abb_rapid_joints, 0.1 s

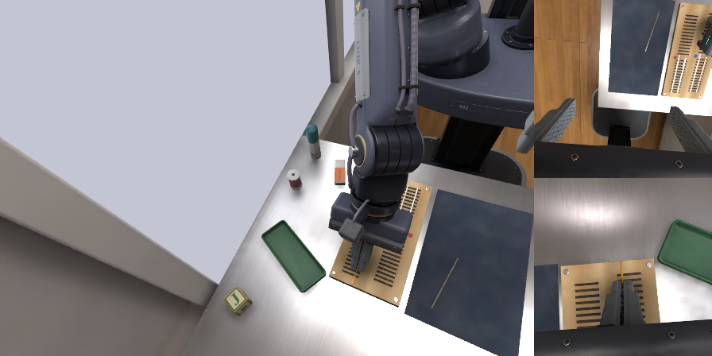R joints -7 46 -4 91 -44 26 38, 611 -173 30, 42 0 -91, 0 -100 0, 1. L joints -32 34 -1 74 -17 83 35, 476 26 248, 0 0 -100, 0 -100 0, 110. Torso joints 482. Camera 772 -131 556, -40 -43 -81, -46 86 -23
T_ROB_R: MoveAbsJ [-7.0,45.7,-3.9,90.8,-44.2,25.6,38.0], vmax, fine, tool0;
T_ROB_R: g_MoveTo 1.2;
T_ROB_L: MoveAbsJ [-32.3,33.8,-1.2,74.2,-16.5,83.0,34.9], vmax, fine, tool0;
T_ROB_L: g_MoveTo 110.0;
Set_torso [481.6];

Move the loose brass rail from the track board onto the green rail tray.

T_ROB_R: MoveAbsJ [-6.7,44.9,-2.9,89.8,-43.4,27.4,36.7], vmax, fine, tool0;
T_ROB_R: g_MoveTo 0.3;
T_ROB_L: MoveAbsJ [-32.4,33.8,-1.2,74.3,-16.5,83.0,34.9], vmax, fine, tool0;
